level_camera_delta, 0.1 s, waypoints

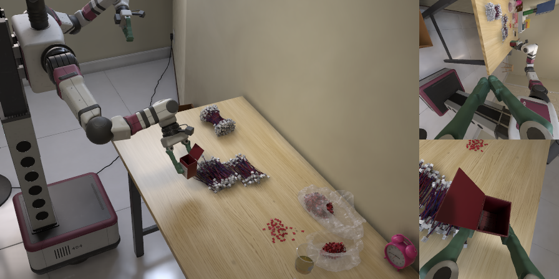R -21 1061 1151, 42 76 -50, -77 0 -64, 38. L -302 940 1845, 30 49 -82, 31 -86 -40, 0. Camera 1153, 4 63 78, 100 -6 0

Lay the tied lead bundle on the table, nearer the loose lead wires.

R491521417499547500496 L500500500500499500500
